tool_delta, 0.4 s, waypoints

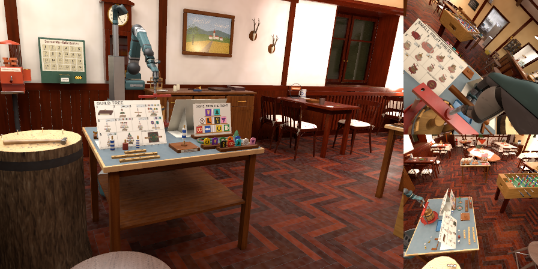R -344 179 2244, 1 100 0, 46 0 -89, 6, tips 16 36 123, 21 57 125, 5 58 125. Base. Camera 1311, 1 25 97, 100 -5 0

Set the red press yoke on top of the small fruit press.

R500501499500500500494t501513496i499491496m500495498 B500500500
